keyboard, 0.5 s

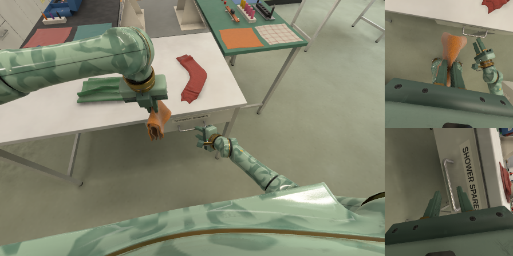R 28 671 396, -55 52 65, -11 -82 56, 36. L -124 378 310, -2 99 14, 99 1 12, 9. Base. Head -10 58. Camera 1410, 0 85 53, 100 0 0

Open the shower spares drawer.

R> a13 f13 w15 x5 L> x5
